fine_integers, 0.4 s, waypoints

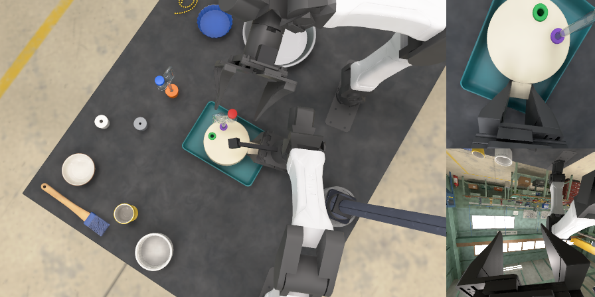R 306 -67 314, -8 96 -28, -95 -16 -26, 75. L 251 -59 19, 32 2 -95, 13 -99 2, 30. Camera 261 111 1001, 6 -14 -99, -93 -38 0
30597,-6668,31447,-16160,11172,9394,7500,25142,-5886,1875,-30928,-2066,-5038,3002

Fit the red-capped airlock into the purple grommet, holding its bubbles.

30594,-6666,31426,-16166,11168,9394,7499,25288,-5989,1808,-30977,-2100,-5193,2515
